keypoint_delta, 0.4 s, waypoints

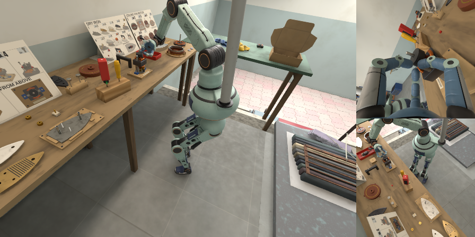R -204 442 1168, -39 13 -91, 4 99 12, 12, tips 0 -15 133, 12 6 132, -12 7 132. Base. Camera 1412, 7 66 75, 99 -10 0

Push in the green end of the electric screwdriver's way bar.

R511453521499496497501526506t500494500i506503501m494503501 B500500500
